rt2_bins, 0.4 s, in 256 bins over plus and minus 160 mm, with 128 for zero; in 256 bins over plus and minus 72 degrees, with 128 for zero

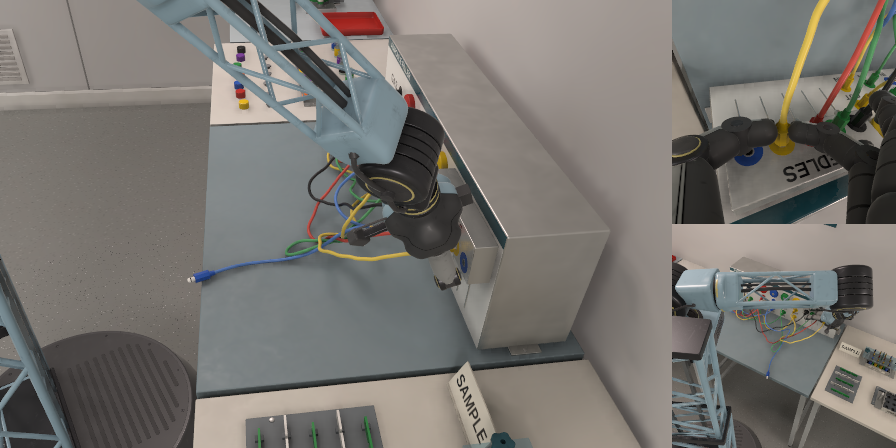R 537 -561 1003, 51 19 -84, 28 88 37, 9, tips 0 -19 157, 30 94 176, 0 14 160, -30 95 176. Camera 35 -1026 1566, 44 65 -62, 84 -54 3

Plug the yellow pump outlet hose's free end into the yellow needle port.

0 132 127 128 128 128 128 255 128 134 123 128 128 128 128 120 119 128 128 128
